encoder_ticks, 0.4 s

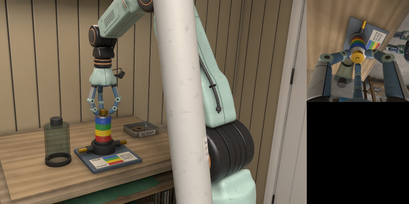R joints 21 12 94 4 64 -168, 441 -165 999, 1 0 -100, -82 57 -1, 40, tips 0 -28 147, 24 14 147, -24 14 147. Torso joints 190. Base. Camera -232 549 1275, 53 -81 -24, -83 -55 4
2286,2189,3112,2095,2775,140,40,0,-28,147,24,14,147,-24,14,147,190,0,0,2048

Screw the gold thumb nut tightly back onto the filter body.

2285,2190,3109,2089,2778,187,27,0,-24,146,17,10,147,-20,11,146,190,0,0,2048
